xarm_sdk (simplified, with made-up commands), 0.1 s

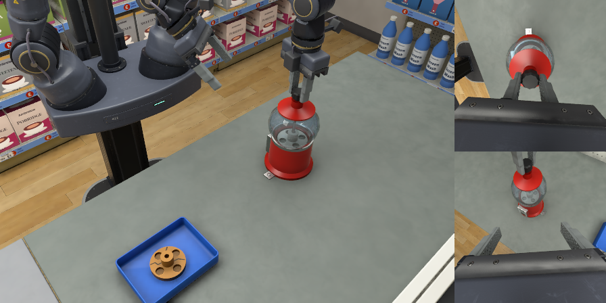R 396 142 1074, 45 46 -77, 71 -70 0, 110. L 528 277 1037, 0 0 -100, 100 -4 0, 32. Base. Camera 1087 -282 1590, -61 39 -70, 54 84 0
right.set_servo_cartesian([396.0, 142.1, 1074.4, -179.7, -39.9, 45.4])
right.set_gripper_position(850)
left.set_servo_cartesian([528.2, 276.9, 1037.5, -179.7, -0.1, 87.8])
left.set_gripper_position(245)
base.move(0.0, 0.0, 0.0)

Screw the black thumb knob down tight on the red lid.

right.set_servo_cartesian([396.1, 142.3, 1074.5, -179.8, -39.8, 45.4])
left.set_servo_cartesian([528.3, 276.0, 1036.6, -180.2, 0.1, 57.7])
left.set_gripper_position(154)
base.move(0.0, -0.2, 0.0)
